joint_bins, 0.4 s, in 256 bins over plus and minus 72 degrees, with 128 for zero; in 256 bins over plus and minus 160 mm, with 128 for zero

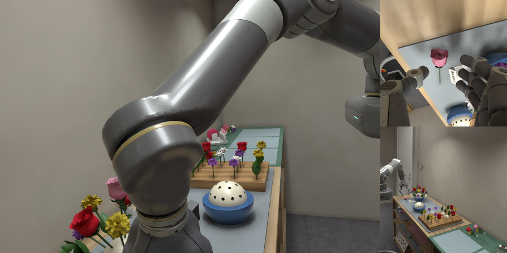R joints -49 69 16 56 -55 81 64, 485 528 101, 11 -27 -96, 95 -24 18, 59, tips 0 -42 176, 30 40 178, 0 40 178, -30 39 178. Torso joints 865. Base. Camera 322 837 426, 35 -92 -16, -94 -34 -9

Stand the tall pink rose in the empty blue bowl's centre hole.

128 129 128 129 128 126 128 100 128 128 128 128 128 128 128 128 128 128 129 128 128 128 128 128
